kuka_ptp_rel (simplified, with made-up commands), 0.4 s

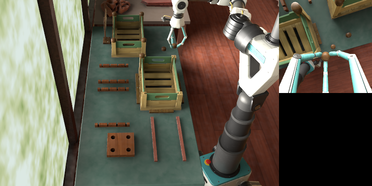R joints 103 132 -98 120 -97 95 -36, 151 -558 166, 0 -1 -100, -91 -41 1, 28, tips 0 -20 199, 19 10 199, -17 10 199. Torso joints 415. Base. Camera 949 829 1328, -27 -65 -71, -93 36 2

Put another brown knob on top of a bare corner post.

PTP_REL {A1 0.67, A2 -2.19, A3 -2.01, A4 4.01, A5 -0.25, A6 -0.45, A7 5.23}
GRIP(13.8)
SET_torso({t1 1.5})
